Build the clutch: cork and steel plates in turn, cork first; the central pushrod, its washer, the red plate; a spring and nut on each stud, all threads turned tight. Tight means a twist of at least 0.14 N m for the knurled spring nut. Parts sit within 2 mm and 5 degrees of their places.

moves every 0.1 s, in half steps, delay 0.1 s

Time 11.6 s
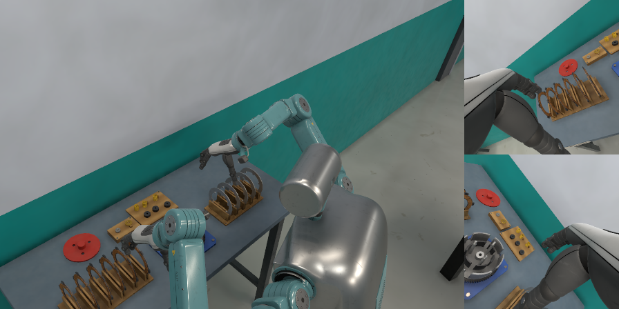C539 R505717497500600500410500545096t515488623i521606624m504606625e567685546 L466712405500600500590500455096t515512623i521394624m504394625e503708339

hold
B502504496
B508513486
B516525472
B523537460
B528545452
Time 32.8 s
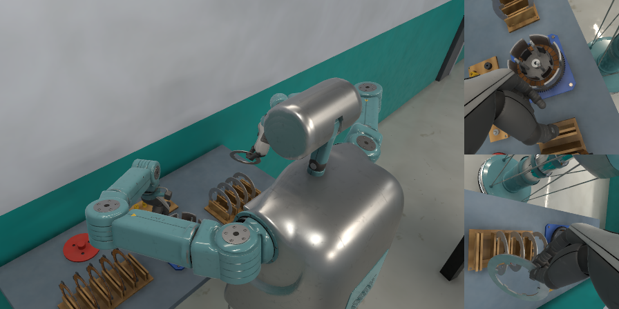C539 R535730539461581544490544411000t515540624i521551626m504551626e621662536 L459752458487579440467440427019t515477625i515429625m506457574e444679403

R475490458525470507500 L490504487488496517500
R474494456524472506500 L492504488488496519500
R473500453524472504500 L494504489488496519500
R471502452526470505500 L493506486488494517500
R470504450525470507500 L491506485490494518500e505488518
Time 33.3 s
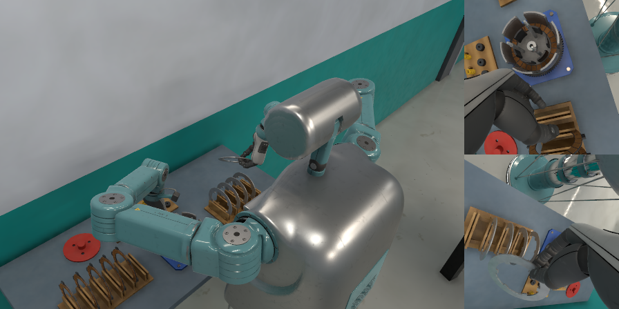C539 R527728528445567549510564424000t515540624i521551626m504551626e615661538 L457753455478569431481428434019t515477625i515429625m506457574e446678407

R468506449524470506500 L490504487489496519500e507490518
R466510448524470506500 L491504490488496519500
R463514445526472505500 L492508488488494519500
R462518442526472505500 L490508487488494519500
R459520438524470506500e416508498 L492508488488494517500
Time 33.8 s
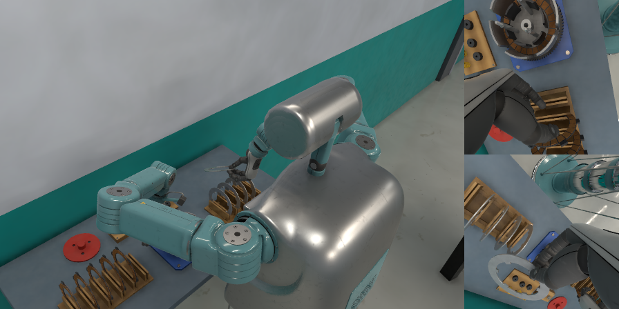C539 R517730514429553546524580446000t515540624i521551626m504551626e600661540 L454754451471557423497419441019t515477625i515429625m506457574e448677411

R457522438524470506500 L492508488488494517500
R456526437526470505500 L492508488488496519500
R454530432525470507500 L490508487488496519500
R453536429525470507500 L492510488488496517500
R451542426526472505500t505532484m501488493 L492510488488494517500
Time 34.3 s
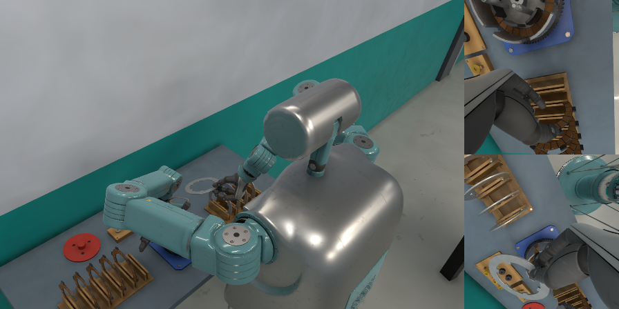C539 R504736496415539535531591474000t515540624i521551626m504551626e575666537 L451756447466542416514414451019t515477625i515429625m506457574e450679416

R450548426524472504500 L492510488489494519500
R457562438520476504500 L493514490489496519500
R470572454515480505500 L495516491488496519500e524514526
R486570477510488502500t505533483i497477489m496488493 L496516494488496517500
R496560494 L496514494488496517500
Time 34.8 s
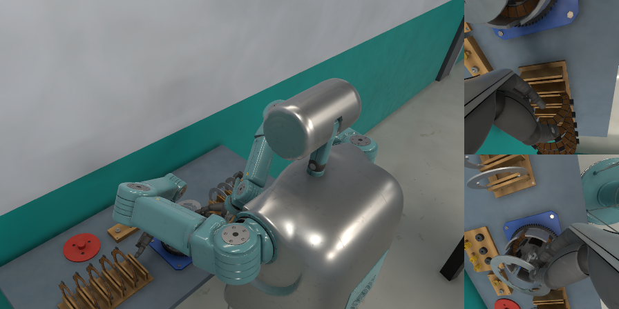C539 R492752479407530522531595499000t515539624i521550625m509551625e552679524 L449759444465527410530413462019t515477625i515429625m506457574e455683421

R502536501 L497510497493496510500
R502512501
L500500500500500500500
hold
hold
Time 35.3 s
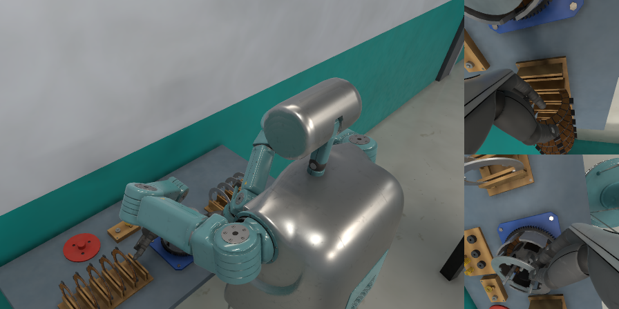C539 R493758479407530522531595500000t515539624i521549625m508551625e551685522 L449760444465521409537413466019t515477625i515429625m506457574e458685424

hold
R498504499489504504500t506534482i497479489m497487492 L489500486
R499510497482508507500 L475500472
R499516497483508508500 L473500471
R499516497489506506500t507534482m501490494 L479498478
R500510500m502492495 L490498489
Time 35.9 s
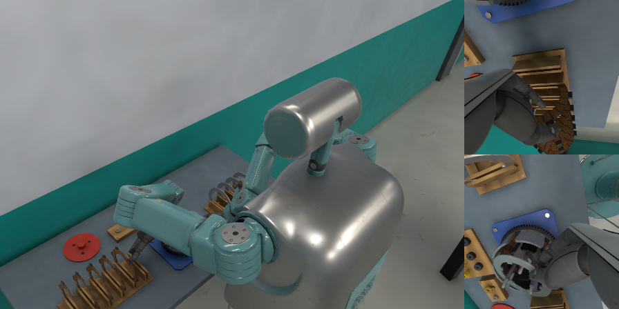C539 R492760479407529523528596490000t515539624i521550626m503551625e555688523 L446760440465521409536413466019t515477625i515429625m506457574e455684421

hold
Rm501490494
hold
Rt504526488i498483492m500492496 Lt500496500i500502500
R500498500t501509497i499494498m500497499 Lt500493500i500504500
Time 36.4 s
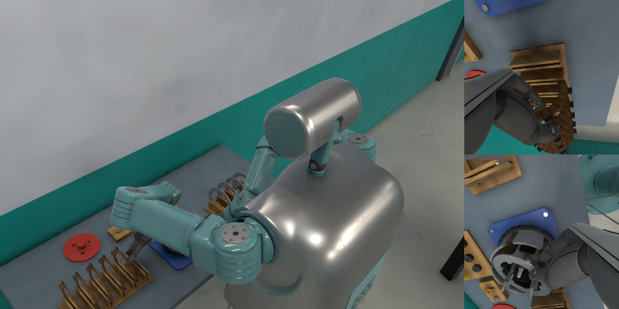C539 R492762479407528523526596487000t516540624i521551626m504551625e556689523 L444760438465521409536413466019t515477625i515429625m506457574e454684419

R498496499t500499500i500501500m500501500 Li500504500
R500492500t500499500i501501500m500502500 Lt500494500i500505500
R504490500t500499500i501504501m500502500 Lt500495500i500505500
R516490498t501499499i500504500m500502499 Lt500496500i500505500
R527488494t501496499i500509500m500506500 Lt500499500i500501500
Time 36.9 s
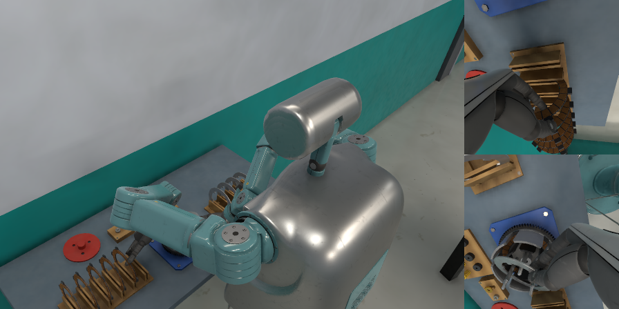C539 R492760479407528523526596487001t515536625i521551626m504553625e556689524 L444760438465521409536413466010t515470625i515434625m506457574e454684419

R529480493t500491499i500515498m500510500 Lt501494498i501506498m500500499
R524474495498502499500t500493500i500516498m500508501 Lt501488496i502511497m500500497
R519470506493510497500t499497500i500508499 Lt501483494i502515495
R516468518485520495500i500500501 Lt501484495m500500497
R516472529478524495500 Li502515495m500500497
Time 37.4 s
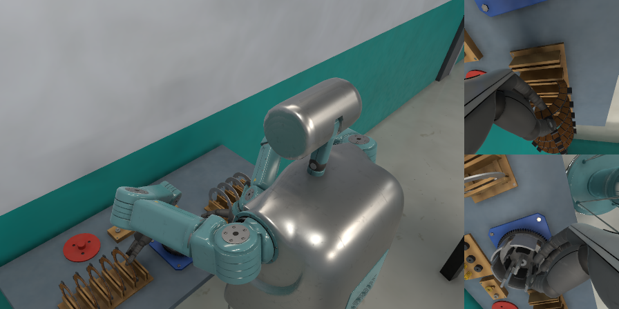C539 R499755478408530525526595484021t515529624i521567625m504563625e558686526 L444760438465521409536413466007t515468624i516436625m506456572e454684419

R518480534475526493500 L500496500m500500497
R520484535475528493500 L498472499m500500497
R518486534476526494500 L498446499503502499500m500500497
R518490534478526495500 L500430500506502492500e475444478
R520490535478526495500 L504428502509504484500t502485495m500500497
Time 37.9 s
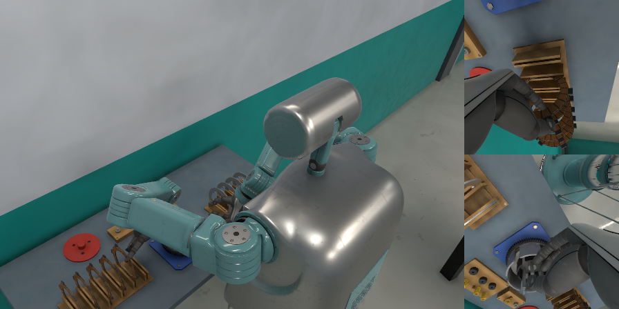C539 R504749487418542539524587457018t515530624i521564626m504563625e569681533 L444754438464522409536413465007t515468624i515436625m506456568e452680418

R520490535476526494500 L506436507514506478500
R517490536476524494500 L509448510518508473500m500500497
R517492536479526493500 L514456519520510469500
R519494537479526493500 L517464525520510469500
R519494537476526494500 L520472529520508469500m500499499
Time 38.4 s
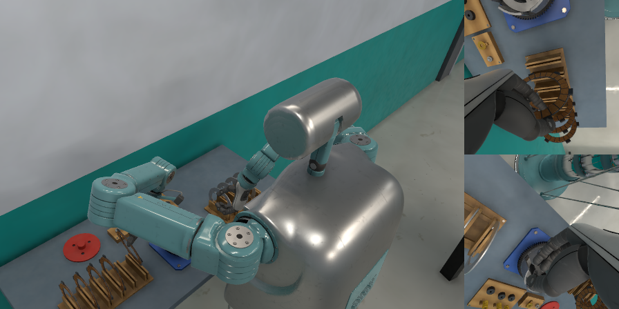C539 R510747497431555547516575435018t515530624i521563626m504563625e582678538 L446739440465542416514414451007t515468624i515436625m507456564e445668408

R518492538476526494500 L523478532520508469500
R518492538478524495500 L525484533520508469500
R519494537478524495500 L525490533520510469500
R519496537476526494500 L525496533520510469500e497504492
R518494538477526492500 L524500535520508469500
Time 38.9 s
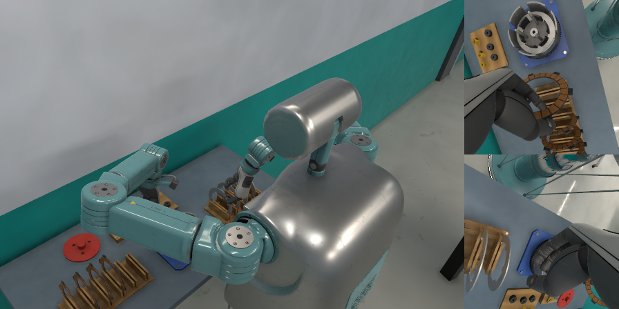C539 R516746507445569548502559419018t515530624i521563626m504563625e594674540 L452735449474566429486425436007t515468624i515436625m507455563e443667402

R518494538479526493500 L524504535520508469500
R518496538478526495500 L523508532520510469500
R518498538476524494500 L523512532520510469500
R518498538476524494500e529492498 L523516532522510470500
R520498539477526492500e525490498 L521520531522510470500
